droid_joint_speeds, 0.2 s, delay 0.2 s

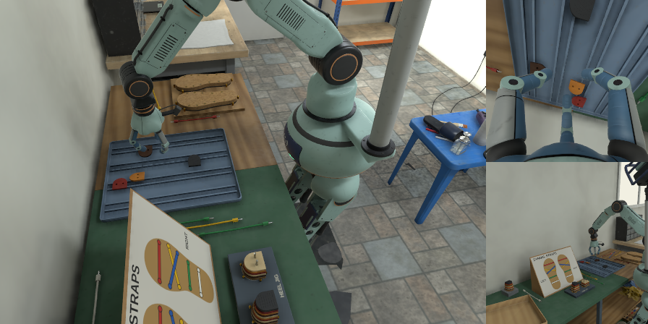R joints 0 40 93 -13 43 -60, 534 -40 116, -1 -15 -99, 36 92 -15, 52, tips 0 -34 147, 29 17 147, -29 17 147. Torso joints 311. Base. Camera 460 800 797, -18 -70 -69, -97 24 0

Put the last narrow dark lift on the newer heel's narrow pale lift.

[0.22, 0.34, -0.41, -0.08, 0.04, -0.66, 0.63, 0.000, 0.000, 0.000, 0.000, 0.000, 0.000, 0.000, 0.000, 0.000, 0.000, 0.000, 0.000, 0.00]
